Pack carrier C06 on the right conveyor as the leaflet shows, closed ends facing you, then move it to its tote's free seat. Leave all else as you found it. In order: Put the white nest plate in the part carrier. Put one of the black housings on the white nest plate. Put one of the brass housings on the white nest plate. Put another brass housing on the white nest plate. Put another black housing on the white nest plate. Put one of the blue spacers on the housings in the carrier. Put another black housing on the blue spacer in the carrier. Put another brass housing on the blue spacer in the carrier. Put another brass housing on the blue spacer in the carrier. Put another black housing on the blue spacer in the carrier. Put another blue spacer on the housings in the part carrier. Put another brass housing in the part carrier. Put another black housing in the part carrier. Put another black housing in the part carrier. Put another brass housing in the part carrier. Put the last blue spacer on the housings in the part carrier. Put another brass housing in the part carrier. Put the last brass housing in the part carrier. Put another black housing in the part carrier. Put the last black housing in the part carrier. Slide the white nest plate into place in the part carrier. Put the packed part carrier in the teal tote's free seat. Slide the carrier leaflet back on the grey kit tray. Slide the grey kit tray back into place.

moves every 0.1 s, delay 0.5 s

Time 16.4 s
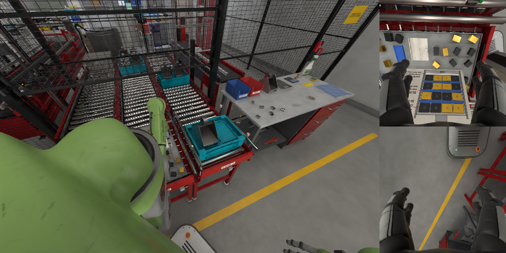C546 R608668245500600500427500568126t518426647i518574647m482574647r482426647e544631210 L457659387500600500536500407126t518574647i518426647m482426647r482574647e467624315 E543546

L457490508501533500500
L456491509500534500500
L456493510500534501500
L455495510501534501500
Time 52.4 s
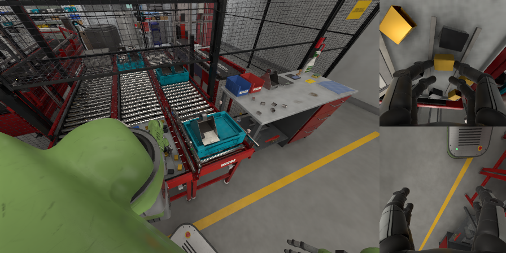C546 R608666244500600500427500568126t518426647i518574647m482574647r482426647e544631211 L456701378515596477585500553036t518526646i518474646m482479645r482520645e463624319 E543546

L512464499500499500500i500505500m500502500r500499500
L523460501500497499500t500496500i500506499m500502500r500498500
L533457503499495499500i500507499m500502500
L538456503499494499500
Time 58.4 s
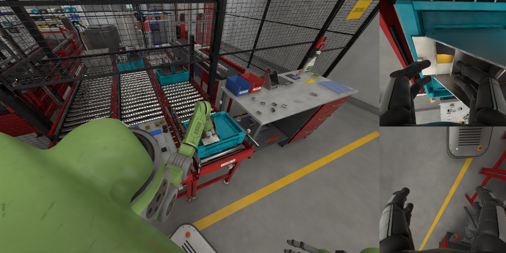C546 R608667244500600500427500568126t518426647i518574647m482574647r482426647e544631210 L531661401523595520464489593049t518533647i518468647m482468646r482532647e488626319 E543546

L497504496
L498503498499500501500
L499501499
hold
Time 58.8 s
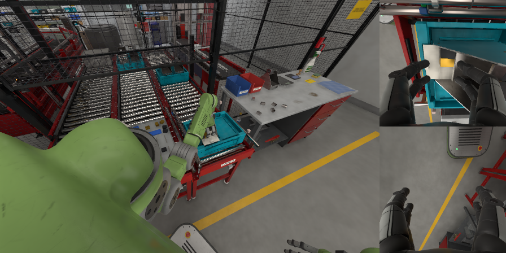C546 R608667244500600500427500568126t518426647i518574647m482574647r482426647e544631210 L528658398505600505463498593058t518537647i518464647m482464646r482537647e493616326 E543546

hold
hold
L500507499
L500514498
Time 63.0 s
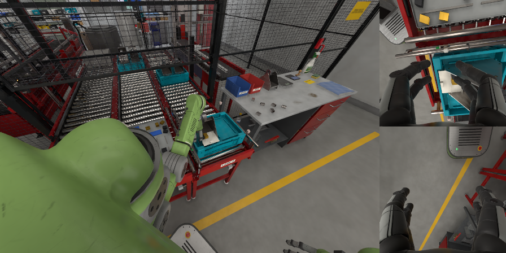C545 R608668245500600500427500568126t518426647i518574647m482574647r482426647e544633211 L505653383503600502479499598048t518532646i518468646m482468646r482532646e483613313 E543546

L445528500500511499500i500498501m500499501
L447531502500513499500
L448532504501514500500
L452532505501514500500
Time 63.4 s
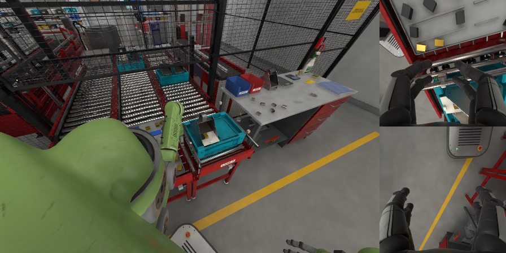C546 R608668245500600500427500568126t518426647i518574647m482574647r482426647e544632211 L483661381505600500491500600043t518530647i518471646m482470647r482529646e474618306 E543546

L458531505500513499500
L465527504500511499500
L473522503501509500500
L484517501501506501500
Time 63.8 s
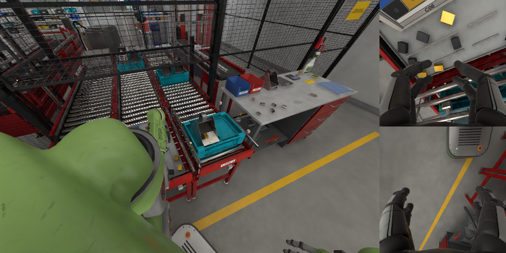C545 R608668245500600500427500568126t518426647i518574647m482574647r482426647e544632211 L456676382507600499511501599043t518529647i518470647m482471647r482529646e467621307 E543546

L493512500
L498506499
L500501499501500500500
L500499499
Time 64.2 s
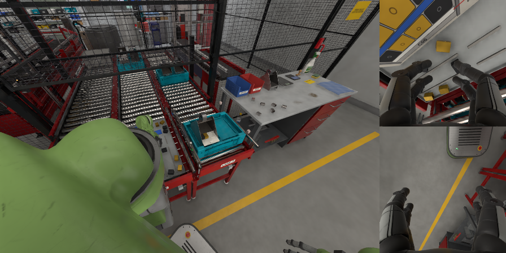C546 R608668244500600500427500568126t518426647i518574647m482574647r482426647e545632211 L439689384509600496529501596043t518529647i518470647m482471647r482530646e460623313 E543546

hold
hold
hold
L500506499
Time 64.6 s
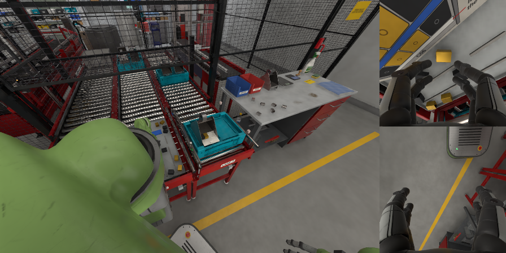C546 R608668245500600500427500568126t518426647i518574647m482574647r482426647e544632211 L435694384508600496533501595043t518529647i518470647m482471647r482530646e458624315 E543546

L500514499501500501500
L500518499
L500519499
L500514499
L500509499t500497500i500503500m500504500r500498501
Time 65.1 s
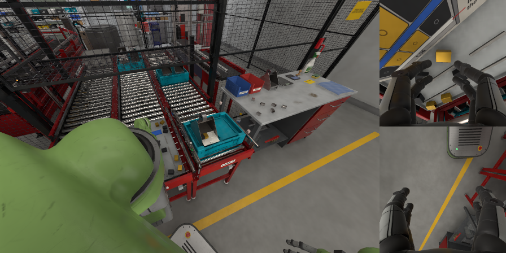C546 R608668245500600500427500568126t518426647i518574647m482574647r482426647e544632211 L435694384508600497533500595043t518529647i518470647m482471647r482530646e458624314 E543546

Lt500495500i500506500m500506500r500496501
L500500498t500495500
Lt500495500i500506500m500505500r500495500
L500499499t500499499i500502499m500502499r500497499
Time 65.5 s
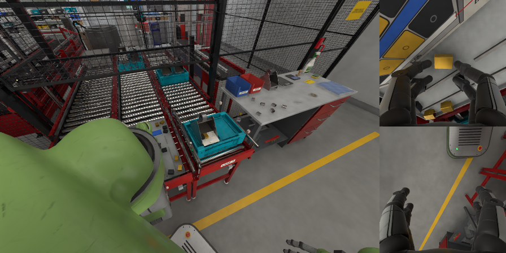C546 R608668245500600500427500568126t518426647i518574647m482574647r482426647e544632211 L435702384508600497533500594043t518529647i518470647m482471647r482530646e457626315 E543546

Lt500496499i500507498m500506498r500494498
L500497499t500496499i500508498m500507498r500494498
L500488499t500495499
L501479499t500495499m500504499r500496499
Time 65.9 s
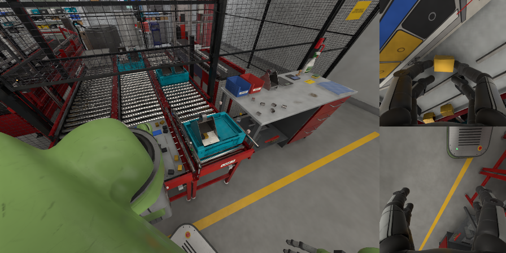C546 R608668245500600500427500568126t518426647i518574647m482574647r482426647e544632211 L435704384508600497533500595036t518526647i518474647m482476647r482526647e458627315 E543546

L505474498i500507498
L510470497
L521465495499500499500
L531461494499499499500
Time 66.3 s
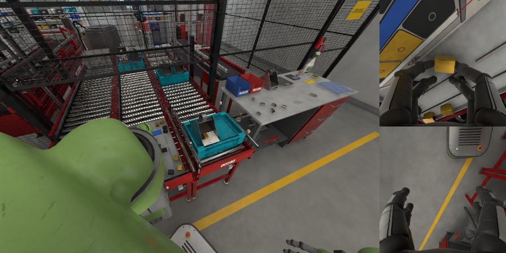C546 R608668244500600500427500568126t518426647i518574647m482574647r482426647e544632211 L435703384508600497533500595032t518524646i518476647m482482645r482520645e458627315 E543546

L538459494
L543459494499498499500
L546462495500496498500
L548464496500494498500
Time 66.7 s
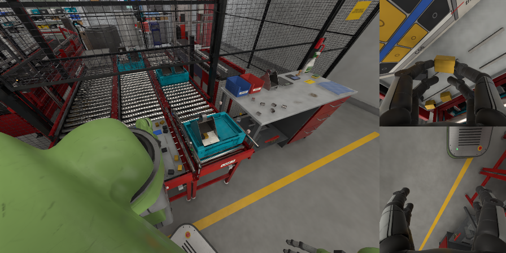C546 R608668245500600500427500568126t518426647i518574647m482574647r482426647e545632211 L439691384507600498533499595031t518523646i518476647m482484645r482518645e459625313 E543546

L550468498500492498500
L552471500501490498500
L554475502503487498500
L555478504504485498500
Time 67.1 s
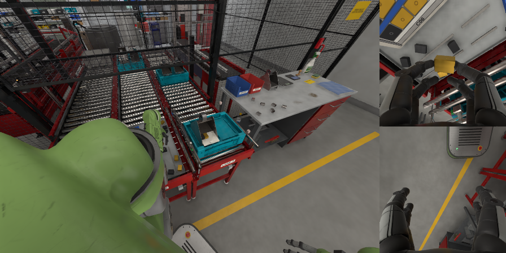C546 R608668245500600500427500568126t518426647i518574647m482574647r482426647e544632211 L456673382508600499530499595031t518523646i518476647m482484645r482518645e465621308 E543546

L556482506504484498500
L556485509504483499500
L557491511504483499500
L556495514505484499500
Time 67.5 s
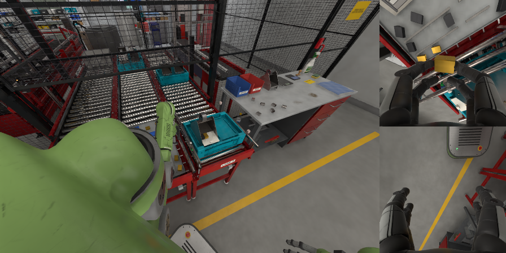C546 R608668245500600500427500568126t518426647i518574647m482574647r482426647e544632211 L478660382510599502517496599031t518523646i518476647m482484645r482518645e471618306 E543546

L554502517504486500500
L552508520504488500500
L547513522504491500500
L540516522503493500500
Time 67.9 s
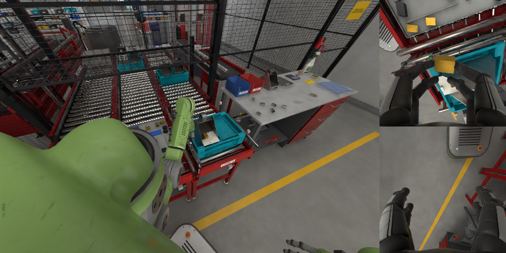C545 R608668245500600500427500568126t518426647i518574647m482574647r482426647e544632211 L500653385509599510495491599031t518523646i518476647m482484645r482518645e478619309 E543546

L531516519503495500500
L523514515503496500500
L513512510
L505509506501499499500
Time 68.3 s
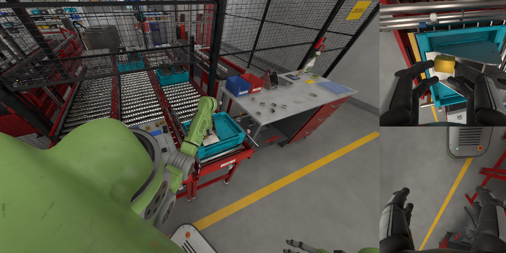C546 R608668244500600500427500568126t518426647i518574647m482574647r482426647e544633211 L527655394505598518472484595031t518523646i518476647m482484645r482517645e490620317 E543546

L500506502
hold
hold
hold
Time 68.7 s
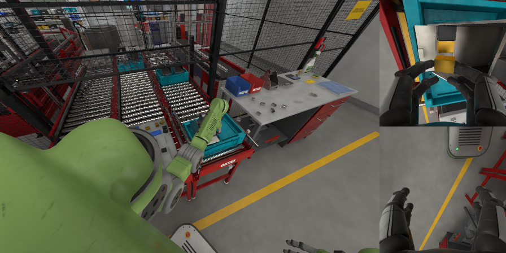C546 R607668244500600500427500568126t518426647i518574647m482574647r482426647e543632210 L539662402502598521465481592031t518523646i518476647m482484645r482517645e499618324 E543546

L500499500
hold
hold
hold
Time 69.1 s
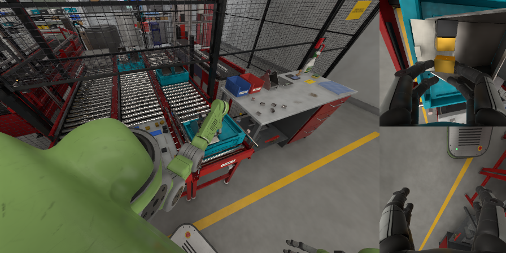C546 R607668244500600500427500568126t518426647i518574647m482574647r482426647e544632210 L540664404503598521464481591031t518523646i518476647m482484645r482517645e500618325 E543546

L497499500501499500500
L496499501
L497503500
L499507499
L500510499
L500510499
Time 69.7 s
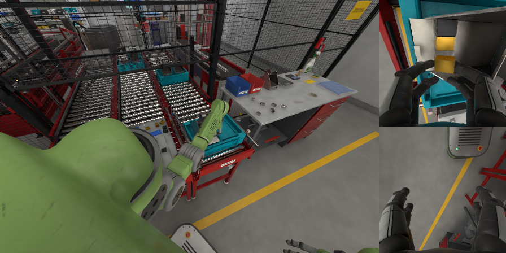C546 R607668244500600500427500568126t518426647i518574647m482574647r482426647e544632210 L540664404503598521464481591031t518523646i518476647m482484645r482517645e500618325 E543546

L499509499
L498508498
L497505498
L496501498
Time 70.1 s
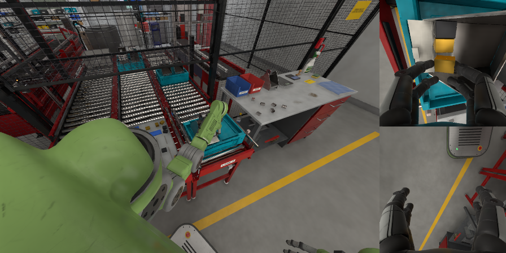C546 R607668244500600500427500568126t518426647i518574647m482574647r482426647e544632210 L539666404502598522463481591031t518523646i518476647m482484645r482517645e499619325 E543546

L497500498
Lt500497499i500506498
Lt500499500i500502500
Lt500501500i500499500m500499500r500501500
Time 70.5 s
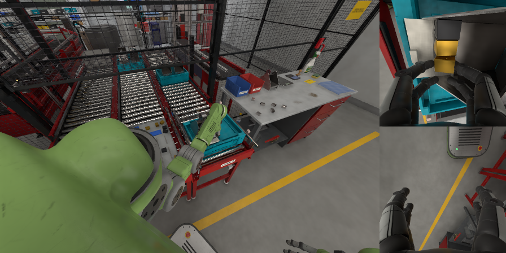C546 R607668244500600500427500568126t518426647i518574647m482574647r482426647e544632210 L539671404502598522463481591031t518523646i518476647m482484645r482517645e499621325 E543546

Lt500501500i500498500m500498500r500502500
Lt500502500i500498500m500497500r500503500
Lt500503500i500497500m500497500r500503500
Lt500506500i500495500m500492501r500507501
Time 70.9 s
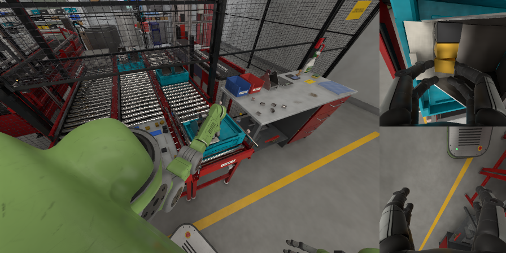C546 R607668244500600500427500568126t518426647i518574647m482574647r482426647e544632210 L538671404502598522463480591031t518523646i518476647m482484645r482517645e498622324 E543546

Li500496500m500490501r500508501
Lm500490502r500508502
Lm500493501
Lr500503501
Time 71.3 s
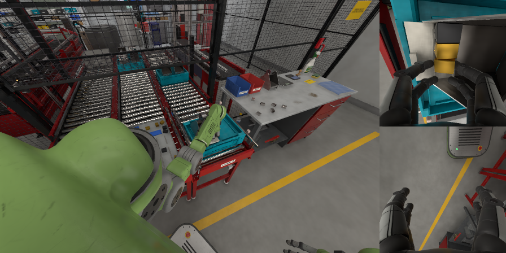C546 R607668244500600500427500568126t518426647i518574647m482574647r482426647e544632210 L538671404502598522463481591035t518525646i518474647m482483645r482519645e498622324 E543546

Lr500502500
Lt500502500i500498500m500497500r500503500
Lr500503500
L500497499
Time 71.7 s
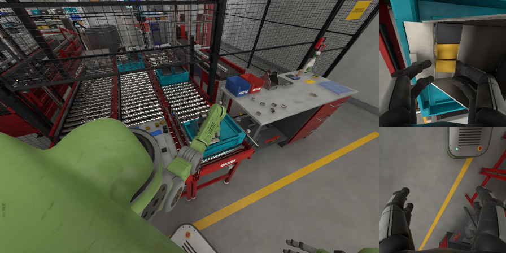C546 R607668244500600500427500568126t518426647i518574647m482574647r482426647e544632210 L538671404502598522463481591045t518531647i518470647m482473646r482527646e498622324 E543546

L500489500
L500479500
L498474499500502500500t500499500
L495473497500505500500
L487472492499513501500
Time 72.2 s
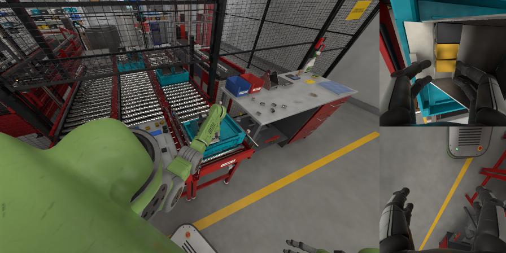C546 R607668244500600500427500568126t518426647i518574647m482574647r482426647e544632210 L538671404502598522463481591047t518532647i518469647m482470646r482530646e498622324 E543546

L479472486497522501500
L473476483496528502500
L470481483496530502500
L467487484496531503500
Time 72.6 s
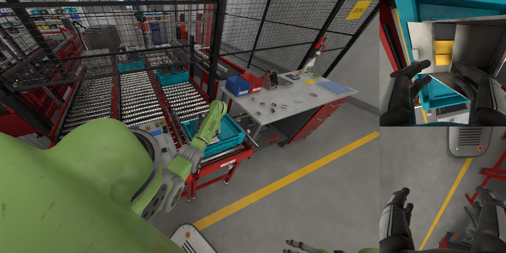C546 R607668244500600500427500568126t518426647i518574647m482574647r482426647e544632210 L539665404503598522464480591049t518533647i518468647m482468646r482532646e499619325 E543546

L462493486497532504500
L456499489497532504500
L451504491496531504500
L446510493497530504500
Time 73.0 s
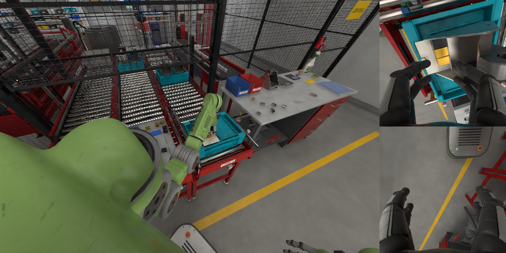C546 R607668244500600500427500568126t518426647i518574647m482574647r482426647e544632210 L530652399507598518493483598048t518532647i518468647m482468646r482532646e493616322 E543546

L444516495498528504500
L445521497498525504500
L447526497499522504500
L450531497500518504500
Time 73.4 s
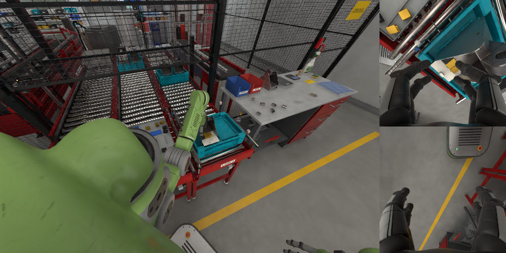C546 R608668244500600500427500568126t518426647i518574647m482574647r482426647e544632211 L514649393510599510540487591048t518532647i518468647m482468646r482532646e485613318 E543546

L453535497500515503500
L457538497500512503500
L459541496500510503500
L463539497500508502500
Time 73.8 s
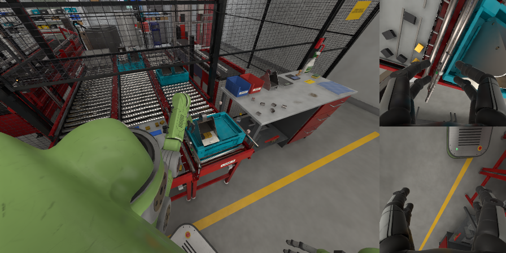C546 R608668244500600500427500568126t518426647i518574647m482574647r482426647e544632211 L493654391507600503572492569048t518532647i518468647m482468646r482532646e476612315 E543546

L468536497501506502500
L474530498501504502500
L480525498501503502500
L487517498501502501500
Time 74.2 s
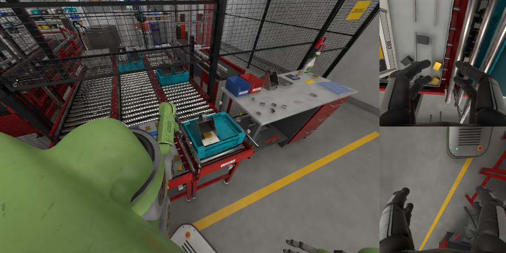C546 R608668244500600500427500568126t518426647i518574647m482574647r482426647e544632211 L469671390503600500589497546048t518532647i518468647m482468646r482532646e470617313 E543546

L494512498
L498506499
hold
hold
